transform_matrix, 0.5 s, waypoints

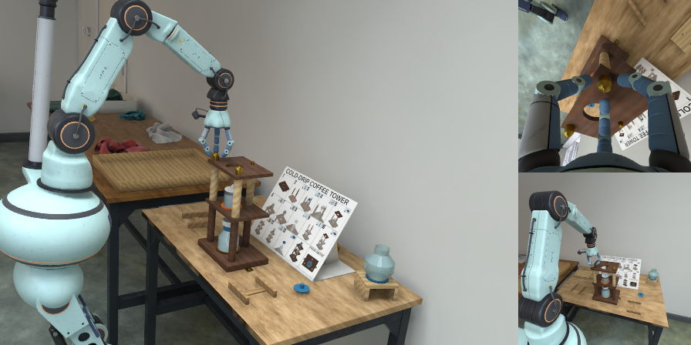R 464 -10 363, 1 0 -100, 100 5 1, 42, tips 0 -29 146, 25 15 146, -25 15 146. Base. Camera -340 -1540 839, 52 80 -30, 85 -52 9
matrix: -0.047 0.999 0.012 0.464 0.999 0.047 -0.001 -0.010 -0.002 0.012 -1.000 0.363; gripper: 0.042; thumb: 0.000 -0.029 0.146; index: 0.025 0.015 0.146; middle: -0.025 0.015 0.146
base: 0.000 0.000 0.000

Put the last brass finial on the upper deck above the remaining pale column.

matrix: 0.236 0.972 0.010 0.499 0.972 -0.236 -0.004 -0.044 -0.001 0.011 -1.000 0.387; gripper: 0.044; thumb: 0.000 -0.030 0.146; index: 0.026 0.015 0.146; middle: -0.026 0.015 0.146
